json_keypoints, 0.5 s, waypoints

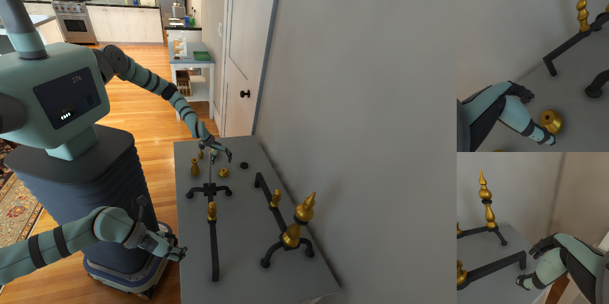R 494 -199 950, 32 55 -77, 86 -50 0, 44, tips 13 11 105, 18 67 106, 3 68 106. L 484 288 849, 15 -20 -97, -87 -48 -4, 73, tips 13 3 105, 18 -82 106, 3 -82 106. Base. Camera 678 -449 1552, -17 75 -64, 96 27 6
{"right": {"points": [455.8, -265.8, 1042.0, 466.6, -183.3, 949.8, 521.9, -215.4, 949.7], "thumb": [12.6, 11.1, 104.5], "index": [17.7, 67.3, 105.6], "middle": [3.2, 67.9, 105.5]}, "left": {"points": [466.1, 311.6, 965.4, 443.9, 265.3, 847.5, 524.8, 310.0, 851.0], "thumb": [12.8, 3.5, 104.9], "index": [17.8, -81.6, 105.6], "middle": [3.3, -81.9, 105.6]}, "base": [0.0, 0.0, 0.000]}

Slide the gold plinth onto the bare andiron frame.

{"right": {"points": [455.6, -265.7, 1041.6, 466.4, -183.0, 949.6, 521.8, -215.2, 949.4], "thumb": [12.8, 11.1, 104.6], "index": [17.6, 67.4, 105.5]}, "left": {"points": [475.6, 316.0, 954.0, 450.6, 276.0, 834.4, 531.4, 320.9, 838.3], "thumb": [12.8, 3.8, 105.0], "index": [17.7, -81.5, 105.6], "middle": [3.4, -82.1, 105.6]}, "base": [0.0, -0.1, 0.000]}
